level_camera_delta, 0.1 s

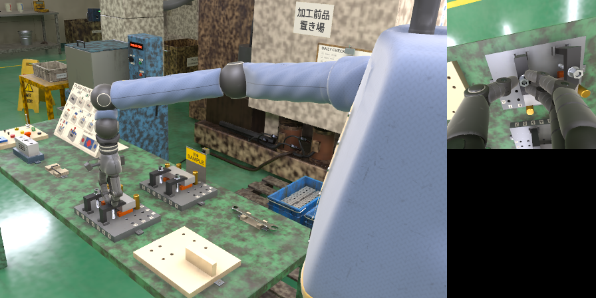R -358 739 1305, 1 100 -1, -54 2 84, 12, tips 0 -17 175, 15 15 178, -15 18 177. Base. Camera 825, 1 38 92, 100 -4 0

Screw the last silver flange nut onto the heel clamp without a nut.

R500500501501499500506t500496500i500508500m500503500
